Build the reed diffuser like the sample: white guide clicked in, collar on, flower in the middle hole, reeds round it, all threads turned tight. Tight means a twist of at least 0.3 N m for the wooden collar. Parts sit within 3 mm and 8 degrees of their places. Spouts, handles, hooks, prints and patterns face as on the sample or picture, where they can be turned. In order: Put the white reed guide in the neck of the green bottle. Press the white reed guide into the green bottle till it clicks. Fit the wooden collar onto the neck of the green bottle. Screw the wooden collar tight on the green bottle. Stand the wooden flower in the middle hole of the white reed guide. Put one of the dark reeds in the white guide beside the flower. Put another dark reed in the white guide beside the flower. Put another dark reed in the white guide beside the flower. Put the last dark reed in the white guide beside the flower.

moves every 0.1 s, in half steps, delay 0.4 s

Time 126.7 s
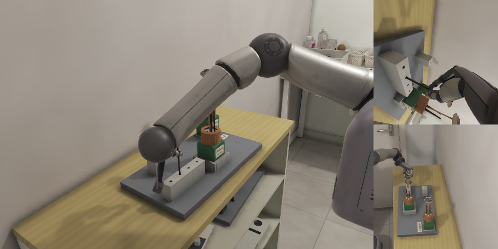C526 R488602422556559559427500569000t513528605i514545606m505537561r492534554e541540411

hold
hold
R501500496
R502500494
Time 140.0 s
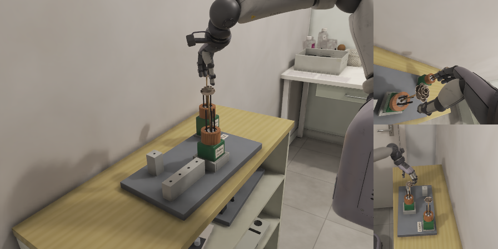C526 R511565459500600500471500596067t512499604i518580605m503579605r490580602e594513438

R499526496t500498500
R499522496
hold
R499508497
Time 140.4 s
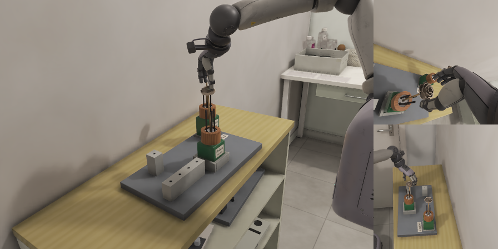C526 R510569459500600500471500596058t512505605i517576605m503576605r490577602e593514439

hold
hold
hold
hold
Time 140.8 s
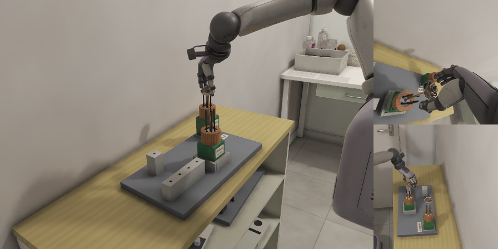C526 R510573459500600500471500596059t512503605i517575605m503575605r490576602e593515440

hold
hold
R499498496
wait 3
Rt500501500i500498500m500498500r500499500
Rt500510500i500495500m500495500r500491500
Rt500505500i500495500m500495500r500490500
Rt500504500i500495500m500495500r500496500
Rt500504500i500495500m500495500r500497500
Rt501500500i500499500m500500501
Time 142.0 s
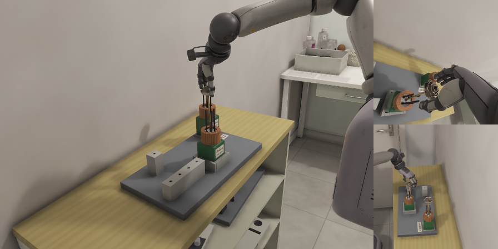C526 R510573459500600500471500596059t512503605i517575605m503575605r490576602e592515440

Rt500503500i500499500m500499500
Ri500498500m500498500
Rm500498500
Rt500500499i500499500m500499500
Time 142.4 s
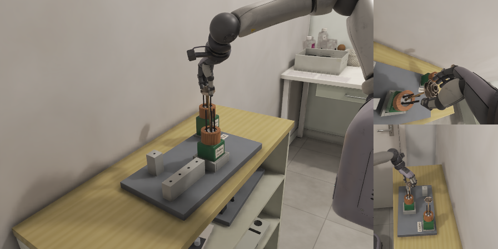C526 R510573459500600500471500596045t512511605i517568605m503568605r490568602e592515440

Rt500503500i500499500m500499500
Ri500499500
hold
Rt500503500i500498500m500498500r500494500
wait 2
R502498494500504500500t500502500
R503500490500510500500i500499500
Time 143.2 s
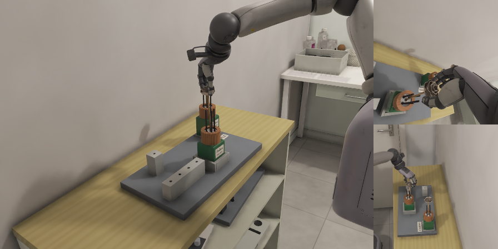C526 R510573459500600500471500596040t513513605i517566605m503567605r490566603e592515440

R505500485500516500500t500501500
R506500481500520500500
R506500481500518500500
R505500485500516500500m500499500
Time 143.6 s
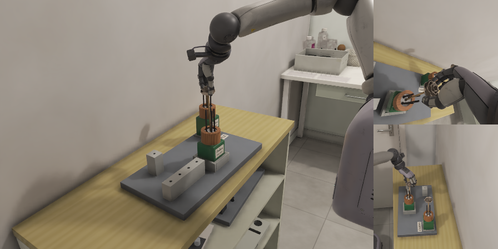C526 R511573458500600500472500596040t513513605i517566605m503566606r490561603e592515440

hold
R502498494
hold
hold
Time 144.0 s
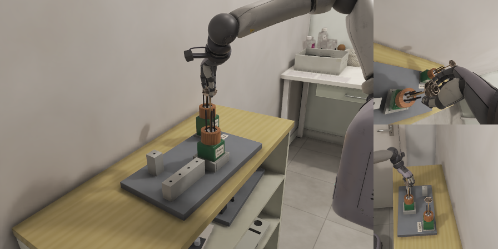C526 R512573456500600500482500598041t513513605i517566605m503566606r490561603e591513438

hold
R499498497t500501500i500499500
Ri500499500m500499500
Rt500499500i500501500m500501500r500501500
Rt500498500i500503500m500503500r500503500
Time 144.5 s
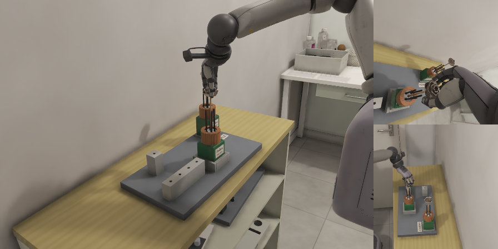C526 R512573455500600500484500599041t513513605i517566605m503566606r490561603e590513437

Rt500496500i500504500m500504500r500504500
Rt500495500i500505500m500505500r500506500
Rt500492500i500507500m500507500r500513500
hold
Rt500496500
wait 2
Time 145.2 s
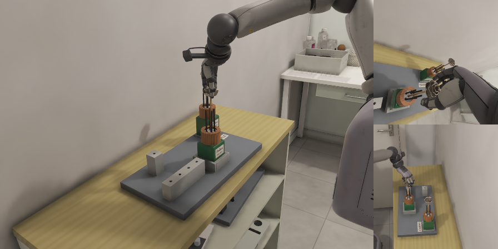C526 R512573455500600500484500599052t512507605i517571605m503572606r490568603e590513437

hold
R501486498t500494500i500507500m500506500r500506500
R501474498
R501460496
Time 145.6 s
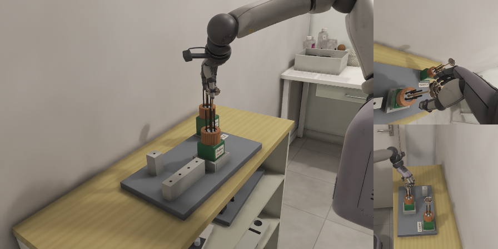C526 R512573455500600500484500599059t512503605i518575605m503575606r490576603e590513437

R507454492
R520448483
R536446474
R552446462
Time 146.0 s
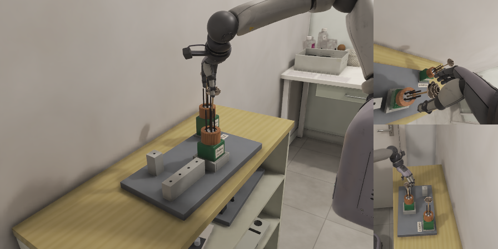C526 R512571456500600500484500599070t512498605i518581606m503580606r490581603e591513437

R558448457e556496503
R552456462e546504513
R541466471e534510517
R524480483
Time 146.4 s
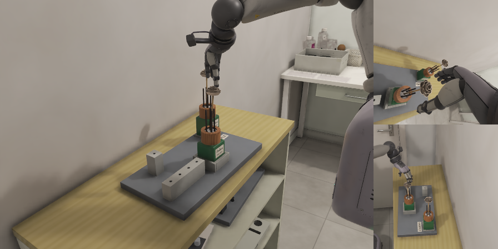C526 R516562452499600500484500599072t512497605i518582605m503581606r490581603e596510435

hold
hold
hold
hold
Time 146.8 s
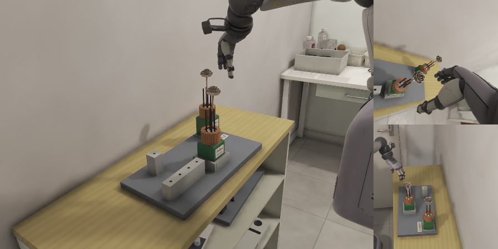C526 R523556448499600500484500599072t512497605i518582605m503581606r490581603e602511437

hold
hold
hold
hold
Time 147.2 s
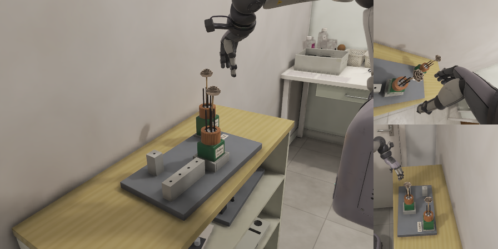C526 R524556447500600500484500599072t512497605i518582605m503581606r490581603e603511437

hold
hold
hold
hold
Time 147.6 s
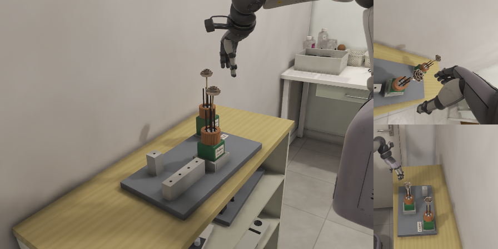C526 R524556447500600500484500599072t512497605i518582605m503581606r490581603e603511437

hold
hold
hold
hold
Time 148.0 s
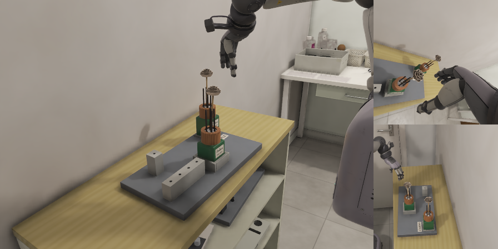C526 R524556447500600500484500599072t512497605i518582605m503581606r490581603e603511437

done
